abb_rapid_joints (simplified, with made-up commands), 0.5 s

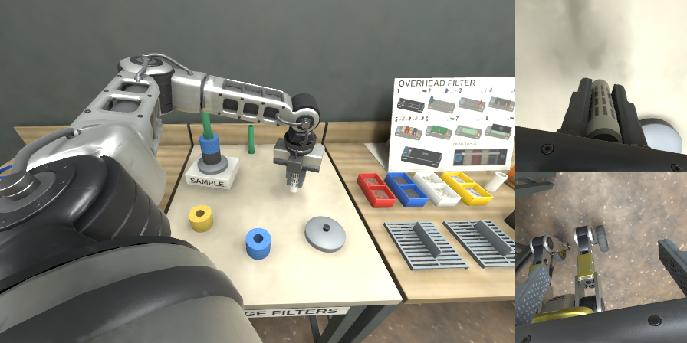R joints -16 125 42 121 -50 90 -131, 315 -252 1110, 0 0 -100, 0 -100 0, 110. L joints 103 69 -113 107 -97 75 -108, 437 357 890, 13 9 -99, 54 -84 0, 20. Torso joints 380. Base. Head 53 38. Camera 92 69 1265, 47 63 -62, 80 -60 0
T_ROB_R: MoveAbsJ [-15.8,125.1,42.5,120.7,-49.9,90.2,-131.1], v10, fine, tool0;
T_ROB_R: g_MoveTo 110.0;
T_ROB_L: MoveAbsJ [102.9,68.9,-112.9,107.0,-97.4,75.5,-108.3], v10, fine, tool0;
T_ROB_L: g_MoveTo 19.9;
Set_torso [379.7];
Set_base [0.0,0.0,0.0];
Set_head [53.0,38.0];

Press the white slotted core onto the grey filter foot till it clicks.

T_ROB_R: MoveAbsJ [-15.6,125.2,42.6,120.4,-49.6,90.4,-131.2], v10, fine, tool0;
T_ROB_L: MoveAbsJ [101.9,55.8,-110.0,115.8,-97.1,78.4,-86.8], v300, fine, tool0;
T_ROB_L: g_MoveTo 0.3;
Set_torso [377.8];
Set_base [-0.1,0.0,0.0];
